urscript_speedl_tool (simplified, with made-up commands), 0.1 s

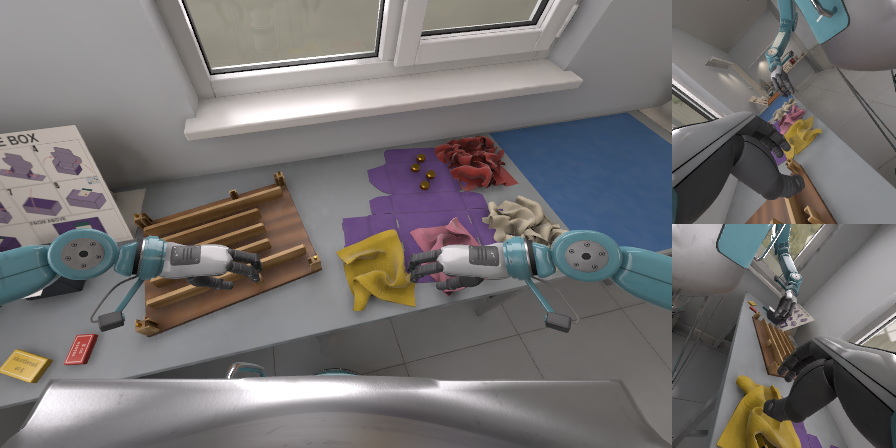R 175 478 193, -30 95 8, -92 -31 23, 40, tips 15 19 125, 21 74 125, 4 74 125. L -180 479 194, 30 95 8, -92 31 -23, 40, tips 15 -19 124, 21 -75 126, 4 -74 125. Base. Head 0 56. Camera 1427, 0 83 56, 100 0 0

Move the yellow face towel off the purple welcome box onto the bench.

right: speedl(in_tool([0.000, 0.000, 0.000, 0.00, 0.00, 0.00]), a=5)
right: rq_move(148)
right: set_thumb([0.000, 0.000, 0.000])
right: set_index([0.000, 0.000, 0.000])
right: set_middle([0.000, 0.000, 0.000])
left: speedl(in_tool([0.000, 0.000, 0.000, 0.00, 0.00, 0.00]), a=5)
left: rq_move(147)
left: set_thumb([0.000, 0.000, 0.000])
left: set_index([0.000, 0.000, 0.000])
left: set_middle([0.000, 0.000, 0.000])
set_base([0.085, -0.304, 0.06])
set_head([0.00, 0.00])
